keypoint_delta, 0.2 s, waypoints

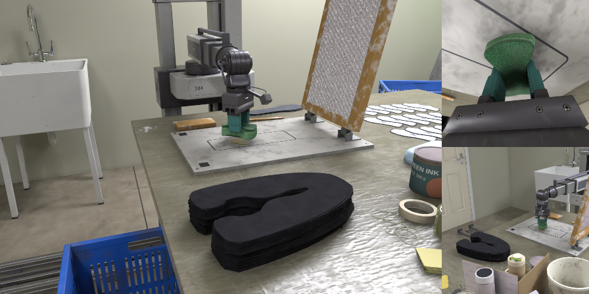R 43 325 1057, 0 100 0, -54 0 -84, 35. Base. Camera 387, -1 35 94, 100 3 0

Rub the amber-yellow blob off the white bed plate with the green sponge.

R500500500498500496503500504 B500500500
